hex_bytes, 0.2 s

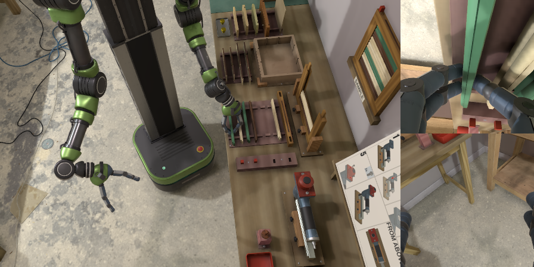R -382 1209 427, 68 56 -48, -61 6 -79, 126, tips 0 -75 146, 12 74 147, -12 74 147. L 58 1372 786, 1 86 -52, 100 3 7, 6, tips 0 12 145, 12 -11 147, -12 -11 147. Base. Camera 1395, -6 87 49, 100 7 0

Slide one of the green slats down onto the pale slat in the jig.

8008008008008008000008008008008008008008008008007FB8057FC800800800FFF8007F57F08008117EF8008137F0800800800
